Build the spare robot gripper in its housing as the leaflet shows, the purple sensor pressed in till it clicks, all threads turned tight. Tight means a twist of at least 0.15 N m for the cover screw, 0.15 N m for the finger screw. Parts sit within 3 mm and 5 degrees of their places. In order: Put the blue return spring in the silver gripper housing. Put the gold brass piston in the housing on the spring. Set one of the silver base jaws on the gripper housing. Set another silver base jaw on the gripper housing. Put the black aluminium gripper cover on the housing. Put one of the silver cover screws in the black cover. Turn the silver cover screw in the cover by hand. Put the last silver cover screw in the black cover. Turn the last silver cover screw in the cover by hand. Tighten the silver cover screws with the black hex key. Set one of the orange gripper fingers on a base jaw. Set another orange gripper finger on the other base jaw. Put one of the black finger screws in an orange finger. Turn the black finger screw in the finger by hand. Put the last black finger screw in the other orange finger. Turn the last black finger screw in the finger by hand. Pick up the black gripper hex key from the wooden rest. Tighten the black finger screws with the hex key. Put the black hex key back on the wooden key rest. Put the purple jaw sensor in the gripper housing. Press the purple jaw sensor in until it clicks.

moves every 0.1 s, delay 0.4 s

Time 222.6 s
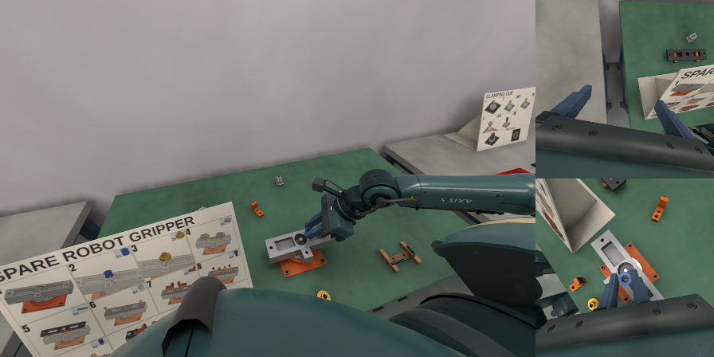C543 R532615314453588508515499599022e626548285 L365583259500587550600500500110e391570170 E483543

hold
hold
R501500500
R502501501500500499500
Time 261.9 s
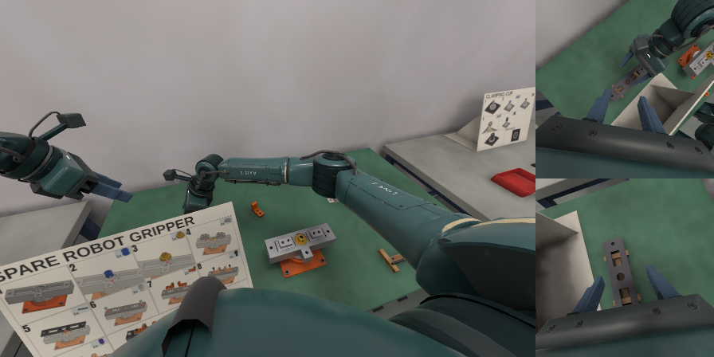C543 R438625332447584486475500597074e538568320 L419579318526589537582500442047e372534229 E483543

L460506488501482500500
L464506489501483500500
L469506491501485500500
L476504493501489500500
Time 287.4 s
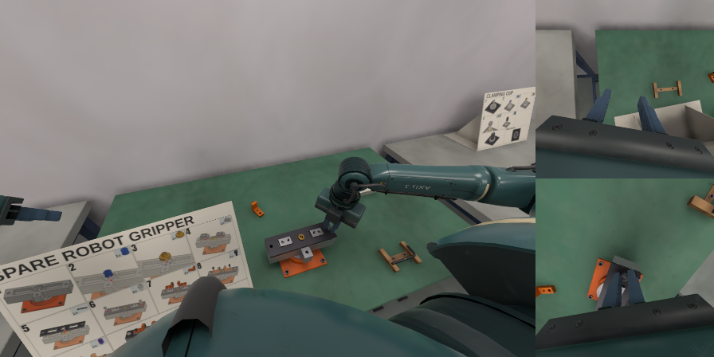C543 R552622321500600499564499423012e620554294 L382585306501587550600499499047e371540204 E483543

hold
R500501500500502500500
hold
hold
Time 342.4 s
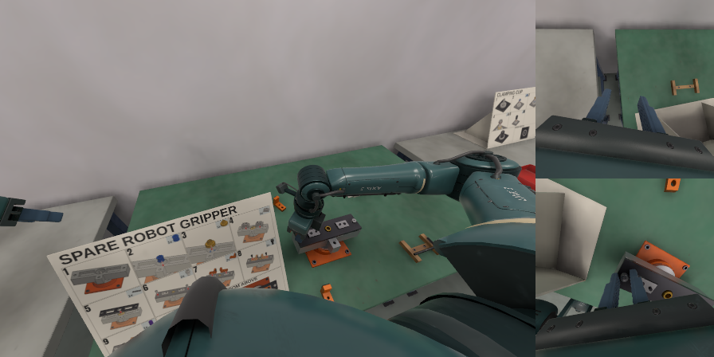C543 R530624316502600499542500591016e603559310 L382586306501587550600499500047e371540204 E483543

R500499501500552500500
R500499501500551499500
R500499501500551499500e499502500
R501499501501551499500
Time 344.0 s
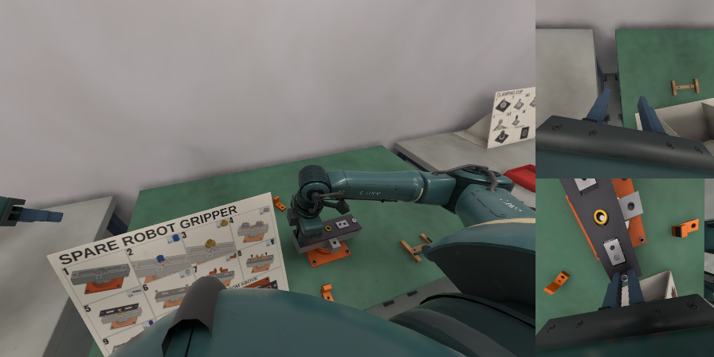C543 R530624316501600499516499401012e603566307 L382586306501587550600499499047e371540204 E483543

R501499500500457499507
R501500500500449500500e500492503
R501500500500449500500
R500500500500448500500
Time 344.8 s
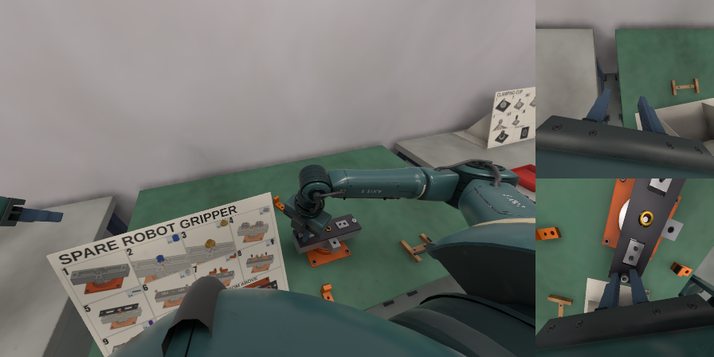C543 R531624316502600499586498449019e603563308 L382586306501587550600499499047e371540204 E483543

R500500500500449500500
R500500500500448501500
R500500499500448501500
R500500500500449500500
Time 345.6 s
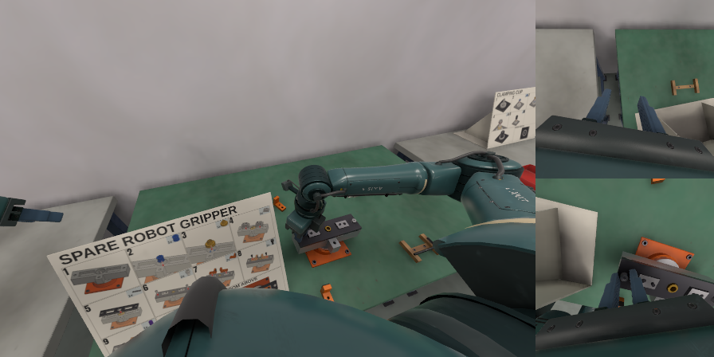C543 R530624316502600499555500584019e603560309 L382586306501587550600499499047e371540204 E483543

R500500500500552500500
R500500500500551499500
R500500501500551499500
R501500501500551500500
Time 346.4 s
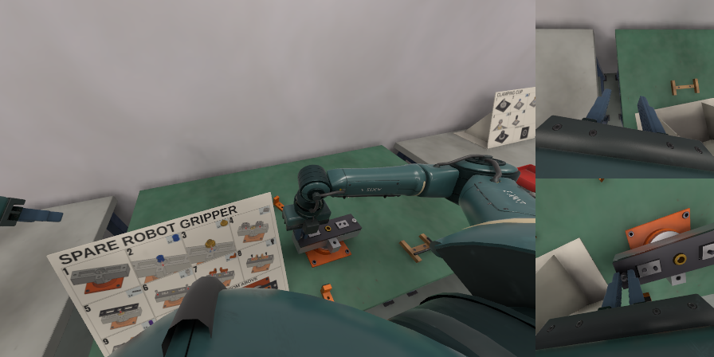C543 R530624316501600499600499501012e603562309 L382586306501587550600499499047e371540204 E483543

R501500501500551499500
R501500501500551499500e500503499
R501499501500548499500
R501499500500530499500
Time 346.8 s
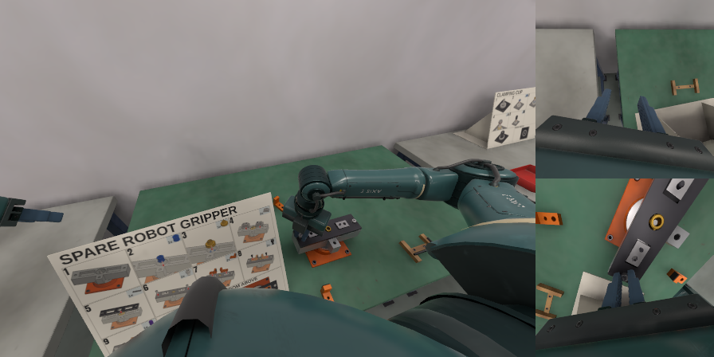C543 R530624316501600499572498431012e603564308 L382586306501587550600499499047e371540204 E483543

R501499500501511500500
hold
hold
R501499500500478500510
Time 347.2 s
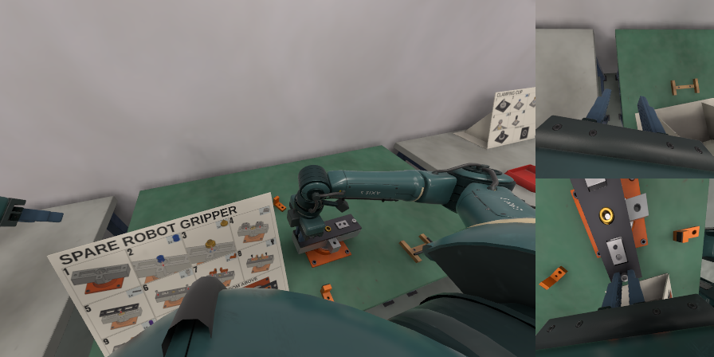C543 R530624316501600499517499402012e603566307 L382586306501587550600499499047e371540204 E483543

R501499500500457500507
R501500500500449500500
R500500500500448500500
R500500500500449500500
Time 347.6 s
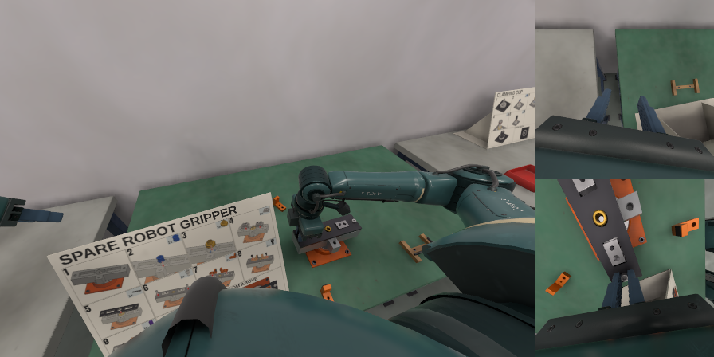C543 R530624316501600499527499404014e603566307 L382586306501587550600499499047e371540204 E483543

R500500500500449500500e499492504
R500500500500449500500
R500500500500449500500
R500500500500448500500
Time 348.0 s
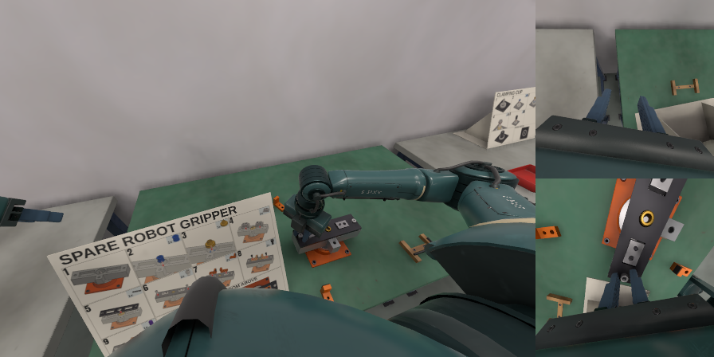C543 R530624316501600499581498441019e603564307 L382586306501587550600499499047e371540204 E483543

R500500500500448500500
R500500500500449501500
R500500500500449501500
R500500500500449500500e499492503
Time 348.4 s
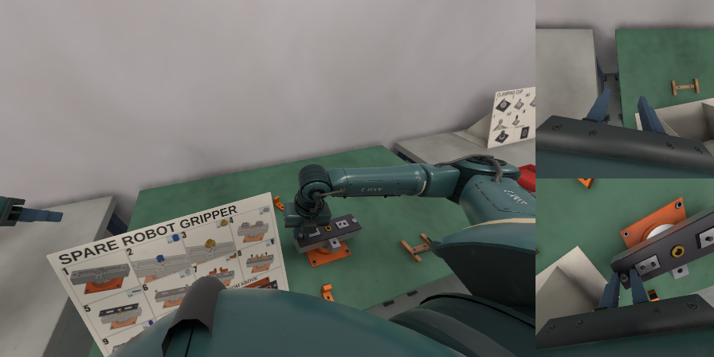C543 R531624316502600499597498523019e603561309 L382586306501587550600499500047e371540204 E483543

R500500500500456500481
R500500500500491500500
R500500500500529500500
R500500500500548500500
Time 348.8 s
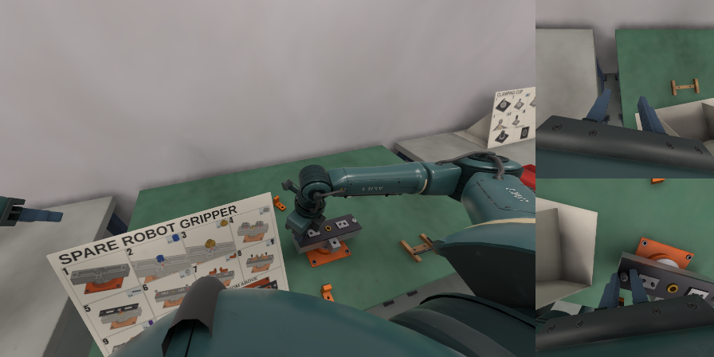C543 R531624316502600499554500584019e603559310 L382586306501587550600499499047e371540204 E483543

R500500500500551500500
R500500501500551499500
R500500501500551499500e500502500
R500500501500551500500
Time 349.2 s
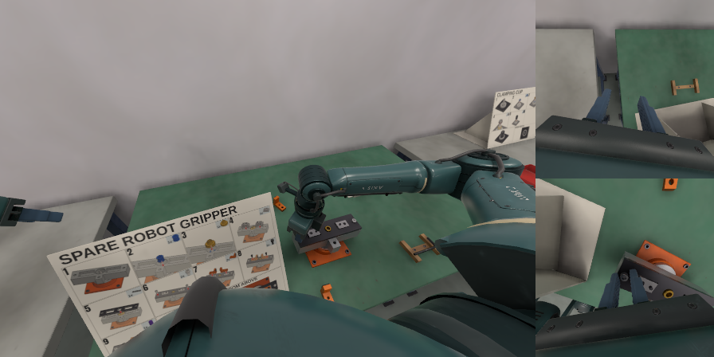C543 R530624316501600499572500570013e603560309 L382586306501587550600499499047e371540204 E483543

R501500501500552500500
R501500501500552499500
R501500501500551499500
R501500501500551499500e500503499
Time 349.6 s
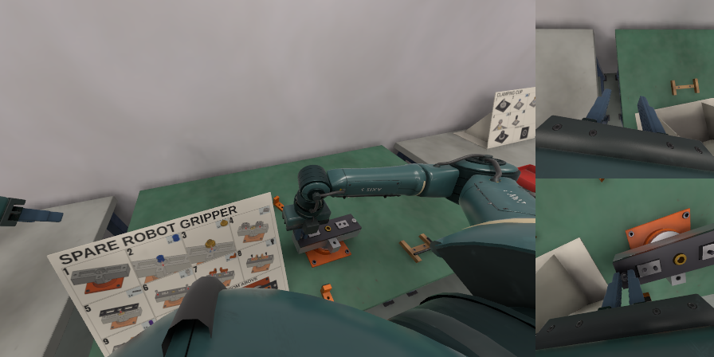C543 R530624316501600499600499501012e603562309 L382586306501587550600499499047e371540204 E483543

R501500501501551499500
R501500501500551499500
R501500501500548499500
R501500500500530500500
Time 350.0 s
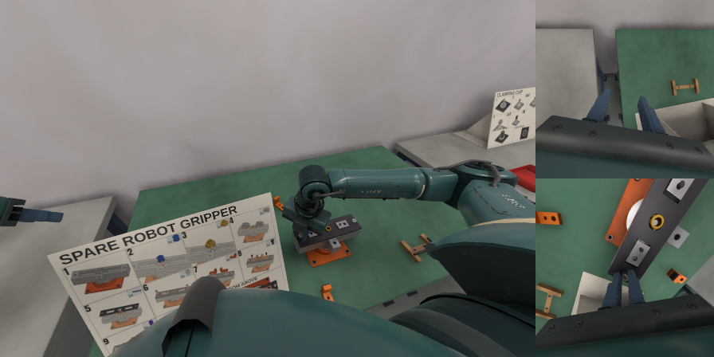C543 R530624316501600499573498431012e603564308 L382586306501587550600499499047e371540204 E483543

R501500500500511500500
hold
hold
R501500500500479500510
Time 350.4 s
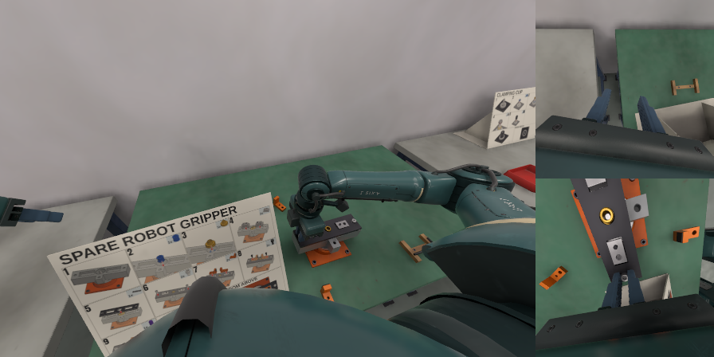C543 R530624316501600499518499402012e603567307 L382586306501587550600499499047e371540204 E483543

R501500500500458500507e500493503
R501500500500449500500
R500499500500448500500
R499499500500449500500
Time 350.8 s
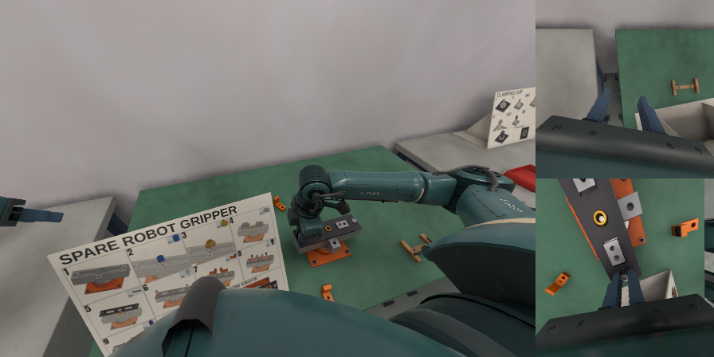C543 R530624316501600499527499404012e603566307 L382586306501587550600499499047e371540204 E483543

R499500500500449500500
R500500500500449501500
R500500500500449501500e501492502
R500500500500449500500
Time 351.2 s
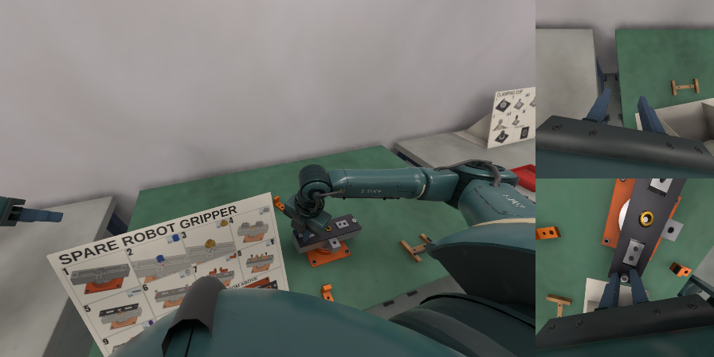C543 R530623316502600499586498449019e603564308 L382586306501587550600499500047e371540204 E483543

R500500500500449500500
R500500500500449501500
R500500500500449501500
R500500500500449500500
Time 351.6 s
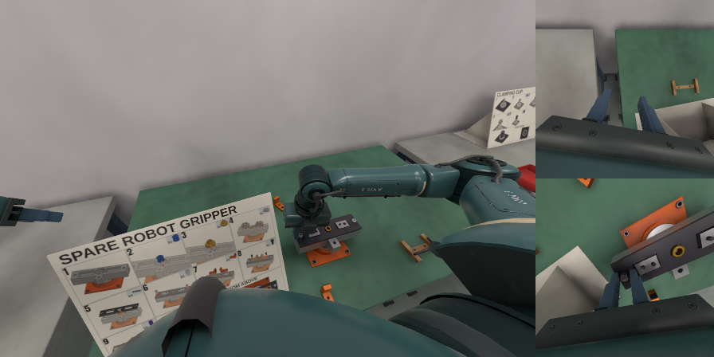C543 R530624316502600499597498522019e603561309 L382586306501587550600499499047e371540204 E483543

R500500500500456500481
R500500500500491500500e500497501
R500500500500529500500
R501500500500548500500
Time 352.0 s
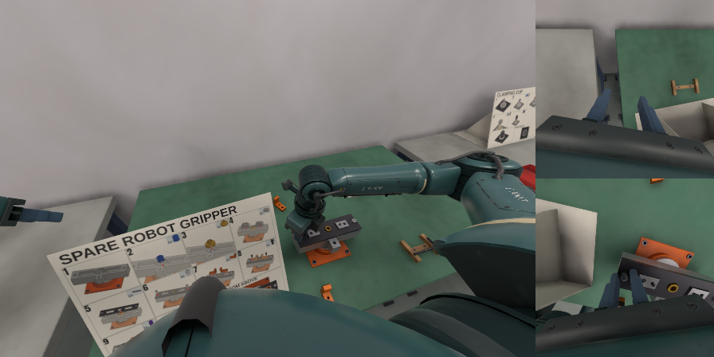C543 R530624316502600499555500583019e603560310 L382586306501587550600499499047e371540204 E483543

R501500500500552500500
R501500500500552499500e500503499
R501500500500551499500
R501500500500551499500
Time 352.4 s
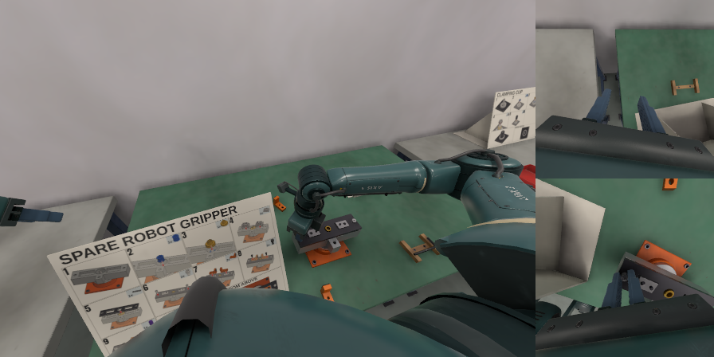C543 R530624316501600499572500569012e603560309 L382586306501587550600499499047e371540204 E483543

R501500500500551499500
R501500500500551499500
R501500500500551499500e500503499
R501500500500551499500
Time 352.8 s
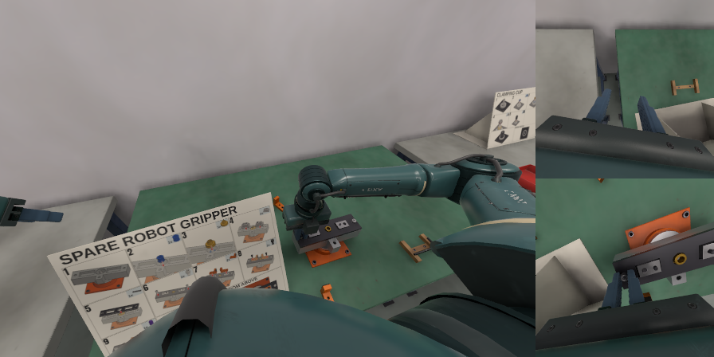C543 R530624316501600499600499499012e603562308 L382586306501587550600499499047e371540204 E483543

R501500500500551499500
R501500500500552500500
R501500500500548500500
R501499500500530500500e500500500
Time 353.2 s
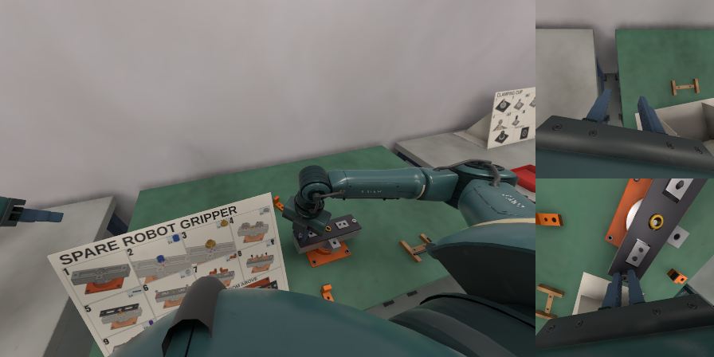C543 R530624316501600499572499431012e603564308 L382586306501587550600499499047e371540204 E483543

R501499500500511499500
hold
hold
R501499500500478500510
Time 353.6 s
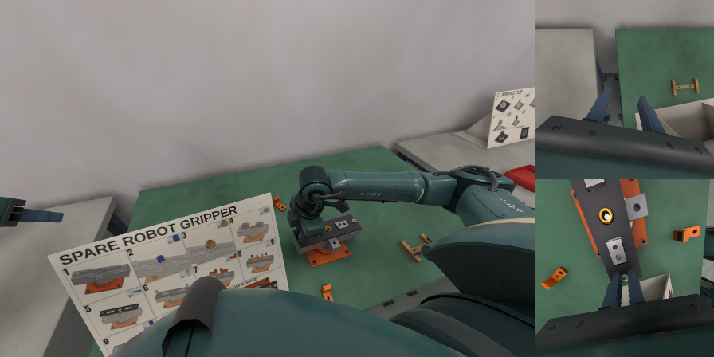C543 R530624316501600500519499402012e603567307 L382586306501587550600499499047e371540204 E483543

R501499500500457500507
R501499500500449500500
R501500500500448500500
R501500500500447500500
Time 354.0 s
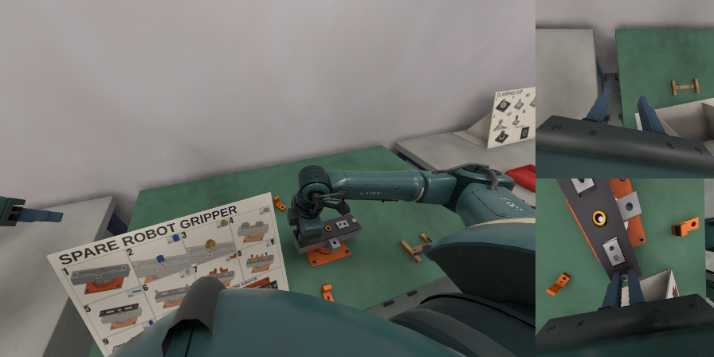C543 R530624316502600500526499404012e603566307 L382586306501587550600499500047e371540204 E483543

R500500500500448500500
R499500500500449500500e499492504
R499499500500448500500
R500499500500448500500
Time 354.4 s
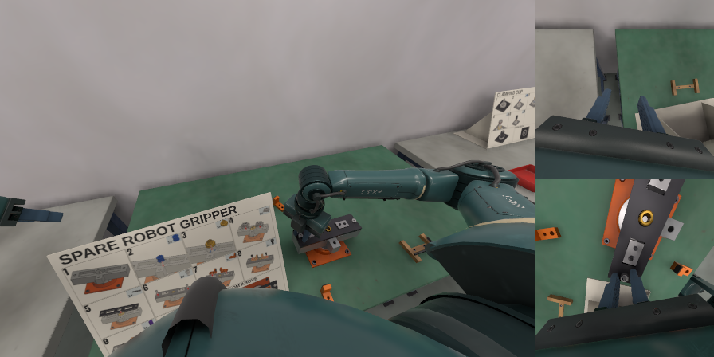C543 R531624316501600499586498449019e603564308 L382586306501587550600499499047e371540204 E483543

R500500500500449500500
R500500500500449500500
R500500500499448500500
R500500500499448501500
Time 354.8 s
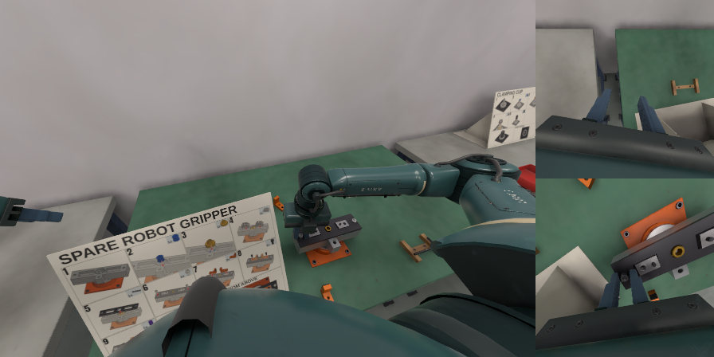C543 R530623316502600499599498514019e603561309 L382586306501587550600499499047e371540204 E483543

R500500500500456501481
R501500500500491500500e500496501
R500500500500529500500
R500500500500548500500
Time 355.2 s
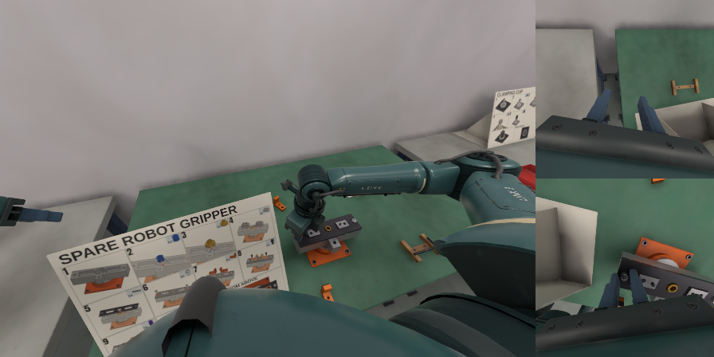C543 R530623316502600499554500584019e603559310 L382586306501587550600499499047e371540204 E483543

R500500500500552499500
R500500501500552499500
R500500501500551500500e501503498
R501500501501551500500
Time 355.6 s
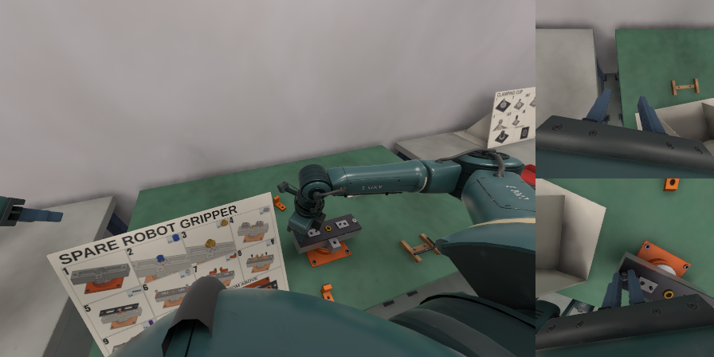C543 R530623316501600499571500570012e603559309 L382586306501587550600499499047e371540204 E483543

R501500501501551499500
R501500501500551499500
R501500501500551499500e500503499
R501500501500552499500
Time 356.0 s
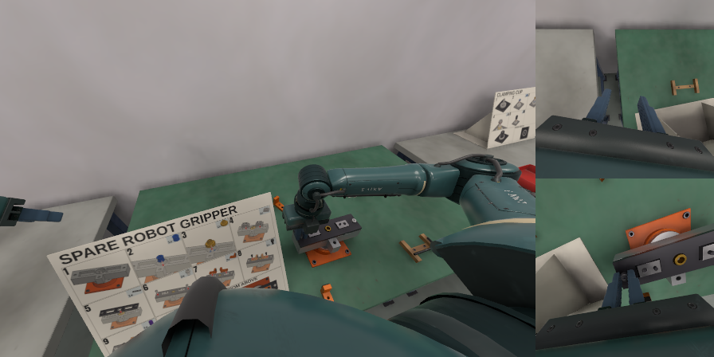C543 R530624316501600499599499511012e603561309 L382586306501587550600499499047e371540204 E483543

R501500501500552499500
R501500501500551499500
R501500501500548499500
R501500500500530500500
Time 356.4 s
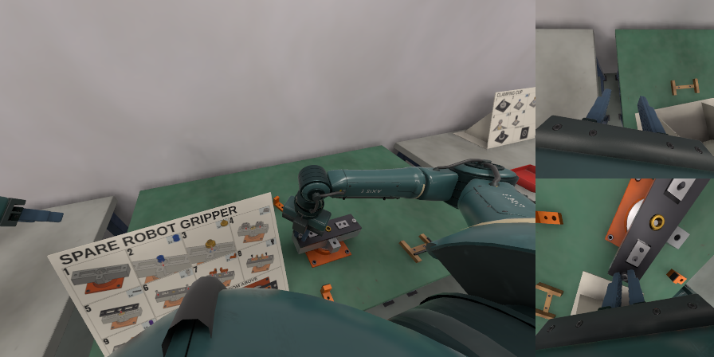C543 R530624316501600499573498432012e603564308 L382586306501587550600499499047e371540204 E483543

R501500500501511500500
hold
hold
R501500500500478500510e500493503
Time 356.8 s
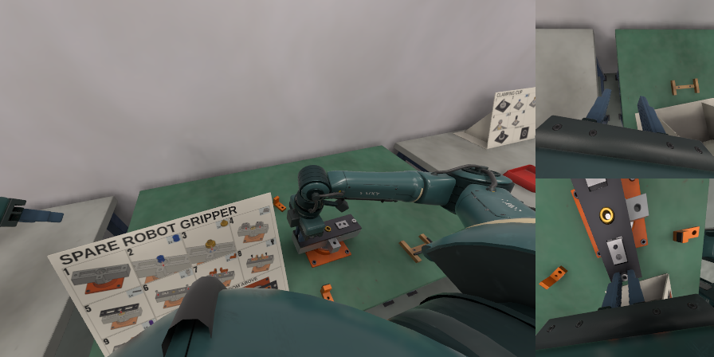C543 R530624316502600499520499402012e603566307 L382586306501587550600499499047e371540204 E483543

R501500500500457500507
R500499500500450500500
R500499500500449500500
R500500500500449500500
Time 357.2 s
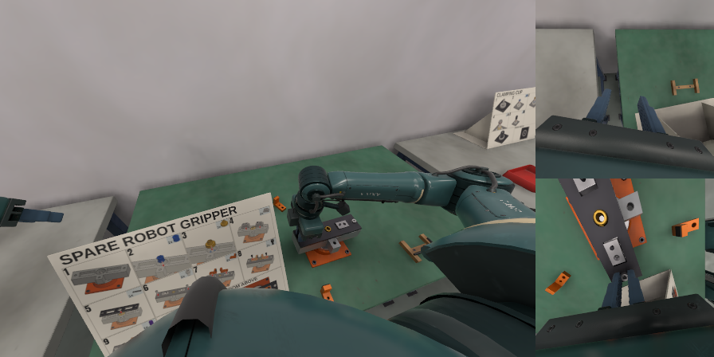C543 R530624316501600500520499402012e603567307 L382586306501587550600499500047e371540204 E483543

R500501500500449500500
R500500500500449500500
R500500500500449500500
R500500500500449500500e500492503
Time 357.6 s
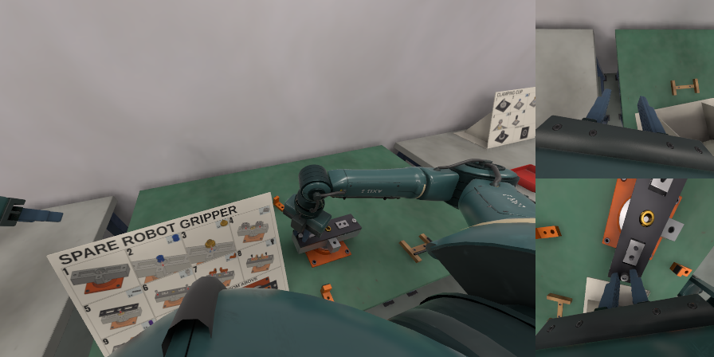C543 R531623316501600499581498442019e603564308 L382586306501587550600499500047e371540204 E483543

R500500500500449501500
R500500500500449501500
R500500500500449500500
R500499500500449500500
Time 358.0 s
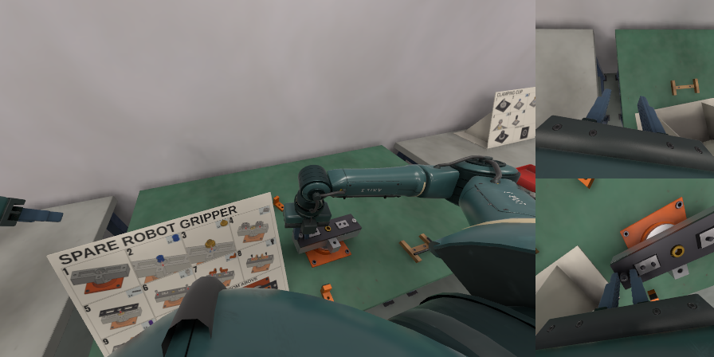C543 R530624316502600499597498523019e603561309 L382586306501587550600499499047e371540204 E483543

R500500500500456500481
R500500500500491500500
R500500500500529500500
R500500501500548500500e500502499
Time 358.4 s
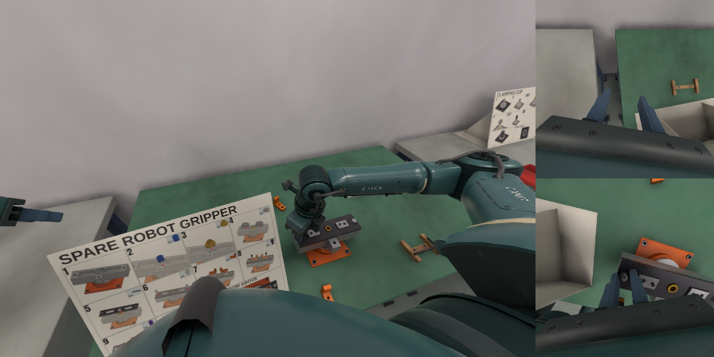C543 R530624316501600499555500584019e603559310 L382586306501587550600499499047e371540204 E483543

R500500501500551500500
R500500501500551500500
R500500501500552499500
R500500501500552499500
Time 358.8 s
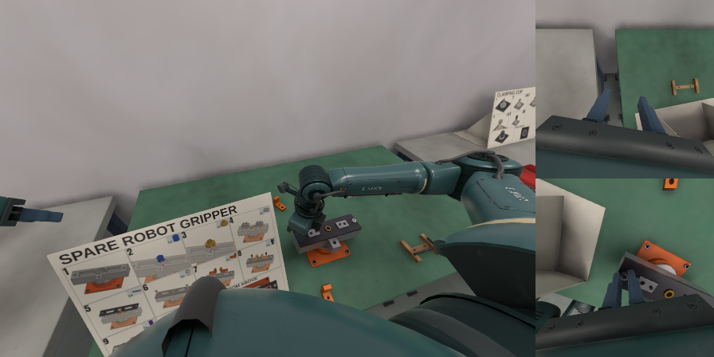C543 R530624316501600499565500576012e603560309 L382586306501587550600499499047e371540204 E483543

R501500501500551500500e500501499
R501500501501551500500
R501499501501551499500
R501499501500551499500
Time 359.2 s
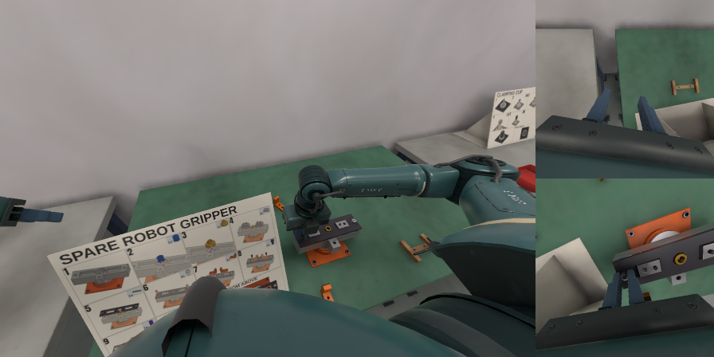C543 R530624315501600499600499500012e603563309 L382586306501587550600499499047e371540204 E483543

R501499501500552499500
R501499501500552499500
R502499501500548499500
R502499501500530499500e500500500
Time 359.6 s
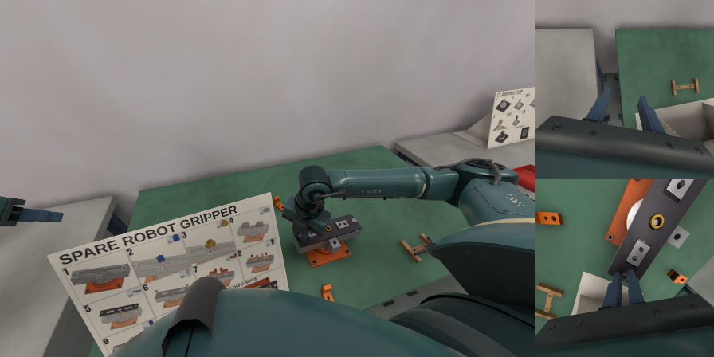C543 R530624315501600499573499431012e603564308 L382586306501587550600499499047e371540204 E483543

R502499501500511499500
hold
hold
R502499500500478500510
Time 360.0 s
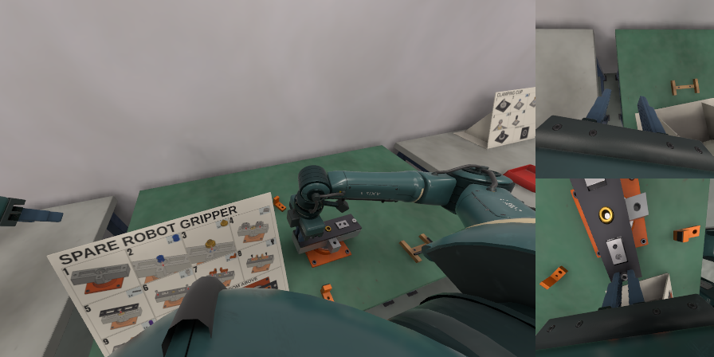C543 R530624316501600499517499402012e603566307 L382586306501587550600499499047e371540204 E483543

R502499500500457500507
R502499500500449500500
R500500500500448500500
R500500500500448500500
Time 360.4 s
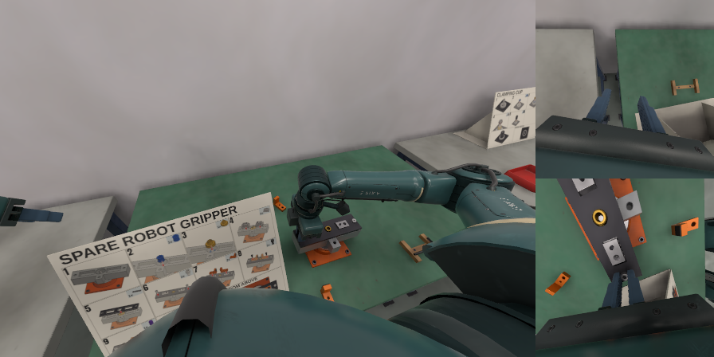C543 R530624316501600499527499404012e603566307 L382586306501587550600499499047e371540204 E483543

R500500500500449500500e499493503
R500500500500449500500
R499500500500449500500
R500500500500448501500
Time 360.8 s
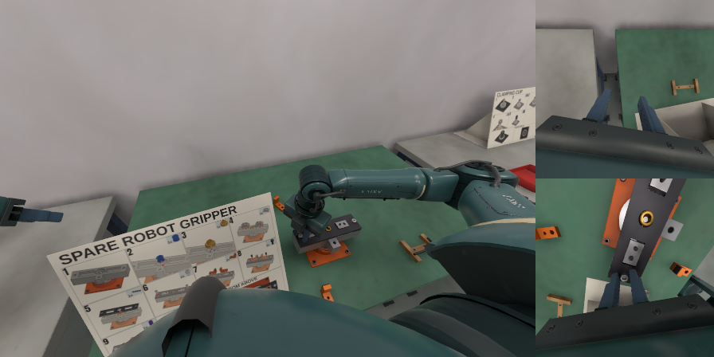C543 R531624316501600499586498449019e603564308 L382586306501587550600499499047e371540204 E483543

R500500500500448501500
R500500500500449500500
R500500500500449500500e499493503
R500500500500449500500
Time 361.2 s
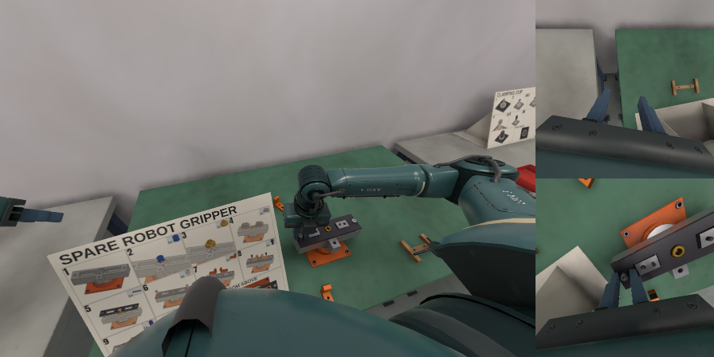C543 R530624316502600499599498513019e603562309 L382586306501587550600499499047e371540204 E483543

R500500500500456500481
R500500500500491500500
R500500500500529500500
R500500500500548500500
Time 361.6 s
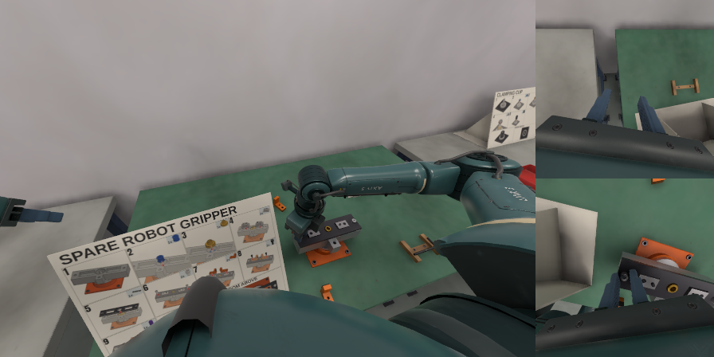C543 R531624316502600499554500584019e603559310 L382586306501587550600499499047e371540204 E483543

R500500501500551500500e501502499
R500500501500551500500
R500500501500552500500
R500500501500552500500
